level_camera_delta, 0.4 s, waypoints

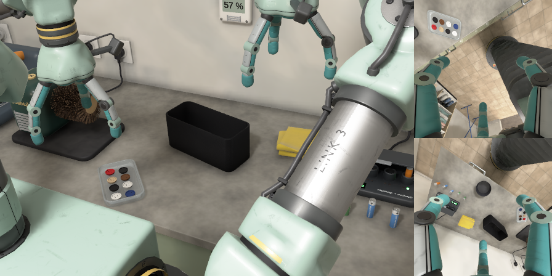R 107 314 687, 0 100 1, -91 -1 41, 132, tips 0 -74 147, 64 37 147, -64 37 147. L -244 400 680, 0 100 0, 90 0 -43, 132, tips 0 74 147, 64 -37 147, -64 -37 147. Camera 725, -3 55 84, 100 6 0

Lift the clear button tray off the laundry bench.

R494519493522453509473t500511500i486492500m514492500 L488532538500485499472t500489500i485508500m515509500
